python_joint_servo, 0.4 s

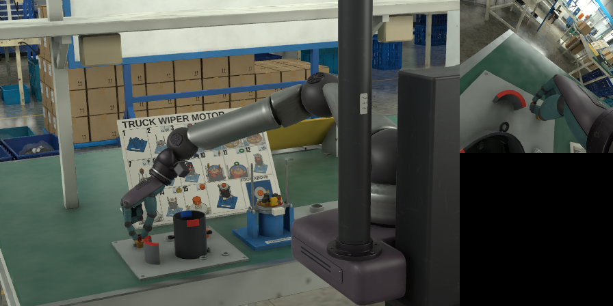R joints 8 79 64 69 -40 40 -48, 587 343 49, -1 2 -100, 9 100 2, 0, tips 15 38 124, 16 58 125, 7 45 63, -10 43 56, -22 42 51. Torso joints 696. Base. Camera -1074 771 662, 90 -36 -24, -38 -93 -3
arm.servo_j([0.135, 1.380, 1.116, 1.199, -0.698, 0.701, -0.830])
arm.gripper.move(0.000)
arm.move_thumb(0.015, 0.038, 0.124)
arm.move_index(0.016, 0.058, 0.125)
arm.move_middle(0.007, 0.045, 0.063)
arm.move_ring(-0.010, 0.043, 0.056)
arm.move_little(-0.022, 0.042, 0.051)
torso.move(0.696)
base.move(0.000, 0.000, 0.000)

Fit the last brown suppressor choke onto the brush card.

arm.servo_j([0.202, 1.313, 1.139, 1.274, -0.707, 0.703, -0.763])
arm.move_thumb(0.016, 0.047, 0.121)
arm.move_index(0.017, 0.049, 0.122)
arm.move_middle(0.007, 0.045, 0.062)
arm.move_little(-0.021, 0.041, 0.051)
torso.move(0.695)
